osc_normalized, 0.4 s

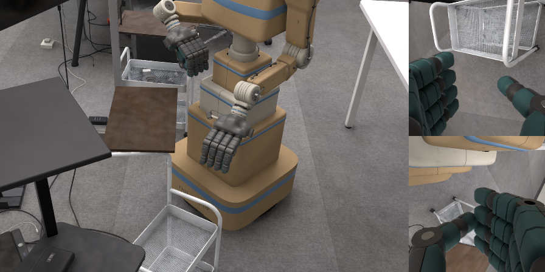R 204 -71 723, -1 72 -69, -2 69 72, 0, tips 0 -12 179, 43 7 183, 14 7 183, -14 7 183, -43 7 183. L 432 303 595, 63 18 -76, -72 -22 -65, 65, tips 0 47 180, 43 -44 184, 14 -44 184, -14 -44 184, -43 -44 184. Camera 1429 1185 1737, -57 -55 -61, -72 69 5

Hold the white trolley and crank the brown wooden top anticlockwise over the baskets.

[-0.001, 0.004, -0.236, 0.000, 0.000, 0.000, 0.99, 0.000, 0.000, 0.000, 0.000, 0.000, 0.000, 0.000, 0.000, 0.000, 0.000, 0.000, 0.000, 0.000, 0.000, 0.000, -0.005, 0.005, -0.234, 0.000, 0.000, 0.000, 0.15, 0.000, 0.000, 0.000, 0.000, 0.000, 0.000, 0.000, 0.000, 0.000, 0.000, 0.000, 0.000, 0.000, 0.000, 0.000]
